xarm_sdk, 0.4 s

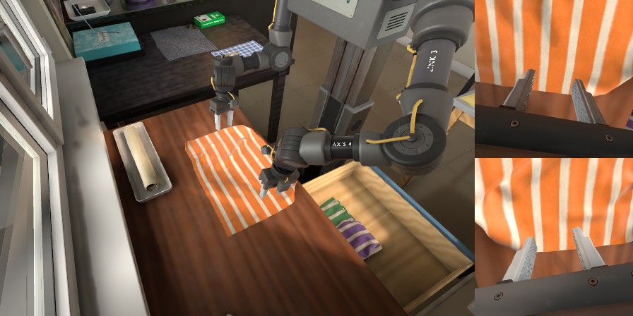R 423 -137 864, 16 15 -98, 97 14 18, 50. L 448 236 863, 14 -10 -99, -97 19 -15, 51. Camera 783 602 1606, -32 -57 -76, -86 51 -1
right.set_servo_cartesian([422.9, -137.1, 864.2, 169.7, -7.3, 99.8])
right.set_gripper_position(389)
left.set_servo_cartesian([447.7, 236.0, 863.2, -171.1, -4.3, -101.6])
left.set_gripper_position(393)

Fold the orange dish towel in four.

right.set_servo_cartesian([435.5, -137.0, 837.9, 176.0, -10.5, 91.6])
left.set_servo_cartesian([460.6, 236.8, 836.2, -176.6, -6.8, -96.1])
